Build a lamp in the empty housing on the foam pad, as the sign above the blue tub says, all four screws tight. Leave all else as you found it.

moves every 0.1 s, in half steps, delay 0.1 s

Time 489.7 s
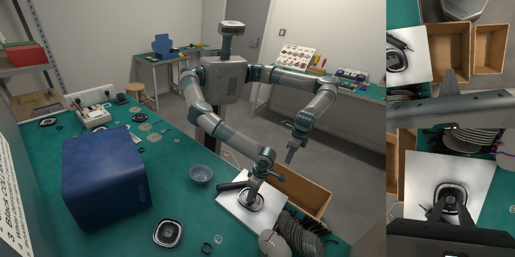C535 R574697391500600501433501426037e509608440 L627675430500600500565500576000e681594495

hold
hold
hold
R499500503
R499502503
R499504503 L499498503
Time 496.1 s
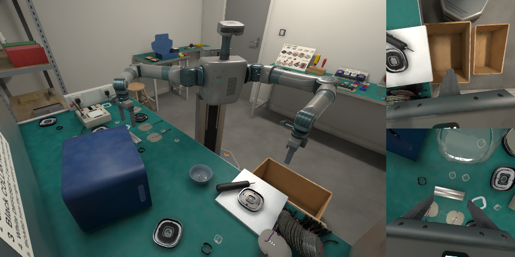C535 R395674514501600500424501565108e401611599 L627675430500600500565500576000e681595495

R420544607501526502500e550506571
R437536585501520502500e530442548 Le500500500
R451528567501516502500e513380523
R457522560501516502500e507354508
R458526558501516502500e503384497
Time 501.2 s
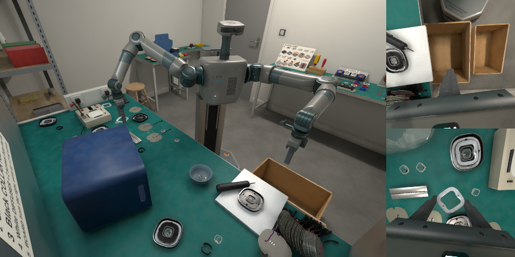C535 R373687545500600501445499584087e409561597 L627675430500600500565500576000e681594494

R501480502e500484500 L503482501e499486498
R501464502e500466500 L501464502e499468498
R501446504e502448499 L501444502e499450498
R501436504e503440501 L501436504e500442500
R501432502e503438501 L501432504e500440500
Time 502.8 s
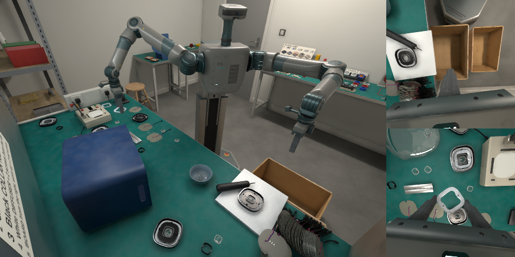C535 R373666545500600500445499584087e409541597 L627655430500600500565500576000e681574494

R516494485500492500500
R530492462500484500500
R552488432500474500500
R573484404500464500500e478486446
R588482385500456500500
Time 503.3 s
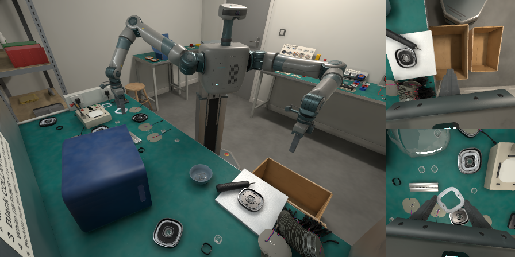C535 R379665538500600501437499578087e408539593 L627655430500600500565500576000e681574494

R596480373500452500500
R601480369497450499500 L501498504
R602480367497448499500e463512413
R602480368499448498500e461524408
R602478367499450498500e458536400
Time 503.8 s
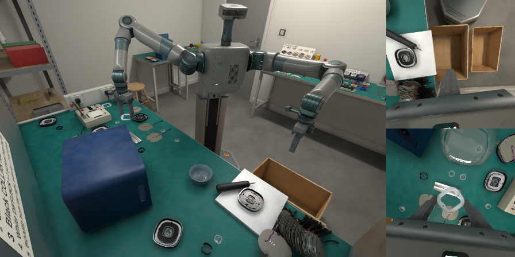C535 R398662512499600500415499552087e402538578 L627655430500600500565500576000e681574494

R602478367499450498500e459544392
R602480368497450499500e461554386
R607484373498448501500e463564381
R612486377498448501500e467580373
R620488381497448499500
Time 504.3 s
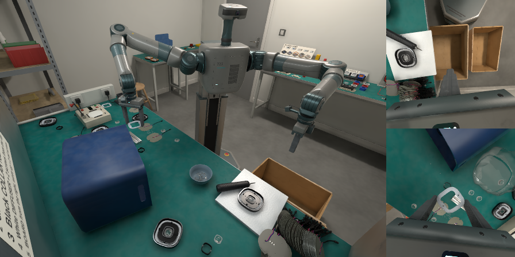C535 R418658485499600501402499519087e393546556 L627655430500600500565500576000e681574494

R624490386499450498500
R629494392499450498500
R633496395499450498500
R636498398498450501500
R636496398498450501500
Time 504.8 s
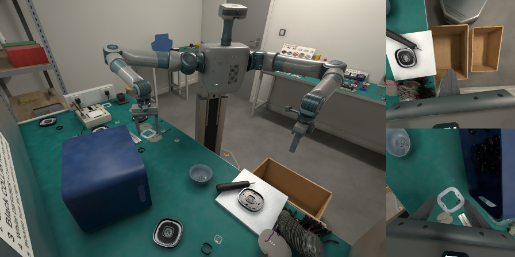C535 R443657462500600501401500483087e389568528 L627655430500600500565500576000e681574495

R636496398498450501500
R634496399499448498500e586642334
R636498398499448498500e603618338
R637500400500448500500
R641506405498450501500
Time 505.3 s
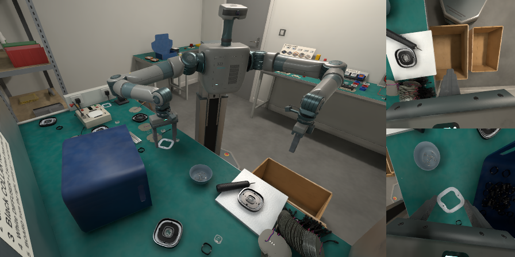C535 R470657440500600501414500449087e401599495 L627655430500600500565500576000e681574495

R643514410498450501500e624552368
R644524419498452501500e625536381
R644532425498452501500
R647540432497454499500e627518404
R648546434497454499500e627512415
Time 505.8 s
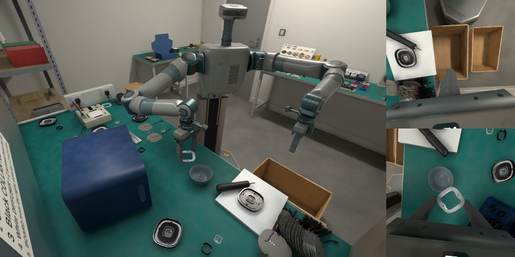C535 R499662422499600501437500423087e426610468 L627655430500600500565500576000e681574495

R647550437497454499500e631514424
R648552439497454499500e639518432
R648552439497454499500
R648552439497456499500
R646552439497456499500
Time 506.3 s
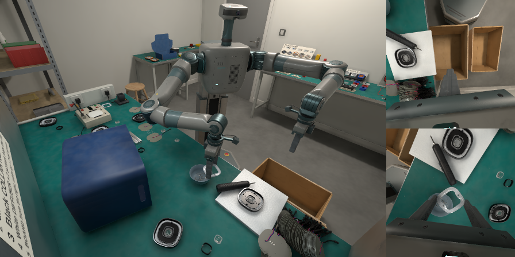C535 R529672409499600501465500406087e453613452 L627655430500600500565500576000e681574495

R646552439497456499500
R645552438497454499500
R641554439497456499500
R621552447497462499500
R594550460497470499500
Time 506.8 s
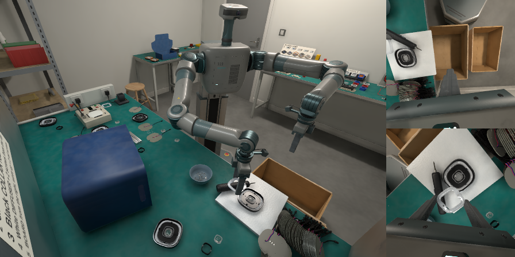C535 R558683396499600501495501400087e485615445 L627655430500600500565500576000e681574495

R555548476
R525542488
R505530496
hold
hold
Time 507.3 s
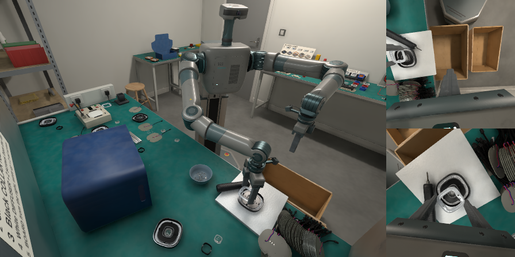C535 R568691392499600500506500400087e502616445 L627655430500600500565500576000e681573495

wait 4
R496498501
R494498502
hold
hold
hold
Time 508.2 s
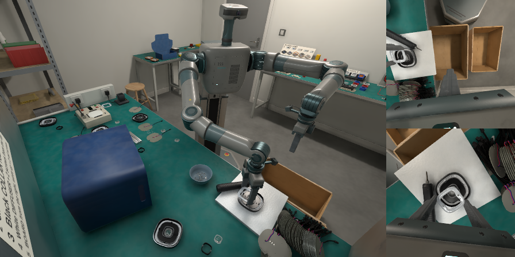C535 R568692391500600500506500400087e501617445 L627655430500600500565500576000e681574495

R518502501
R534508499
R540516499
R532520500
R517520500
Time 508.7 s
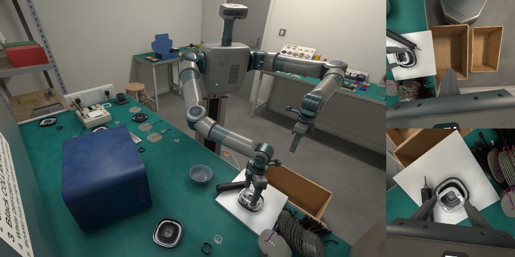C535 R572693391500600500505500400087e506617446 L627655430500600500565500576000e681574495

R505518502
hold
R499504503499500498500
hold
hold
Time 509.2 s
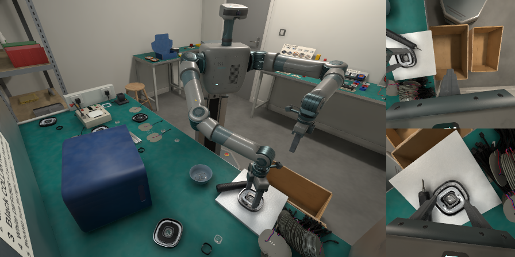C535 R574697391500600500506500400087e510618446 L627655430500600500565500576000e681573495

hold
R498500501
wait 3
R499498503
hold
hold
R499498503
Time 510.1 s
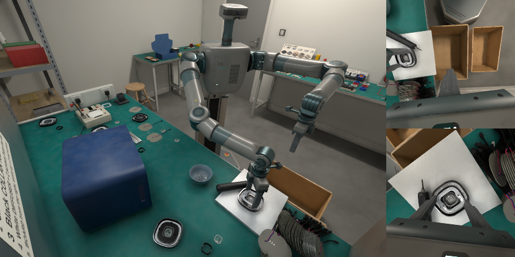C535 R574697391500600500506500400087e510618447 L627655430500600500565500576000e681573495

R499500503
R499502503
R499504503
R499506503
R497506503
R497504503
R497502503
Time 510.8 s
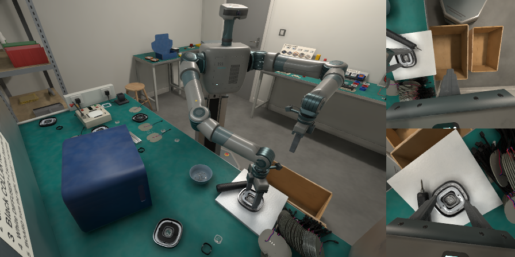C535 R574698391500600500506500400087e510619447 L627655430500600500565500576000e681573495

hold
R499500503
hold
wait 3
R499500503500500500503
hold
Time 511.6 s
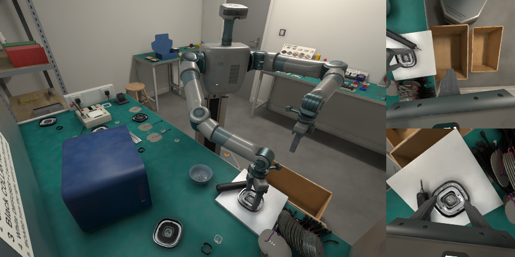C535 R574699391500600500506500400087e510619447 L627655430500600500565500576000e681574495

hold
hold
R497486503
R497464503500500500500
R496454501
R498462501
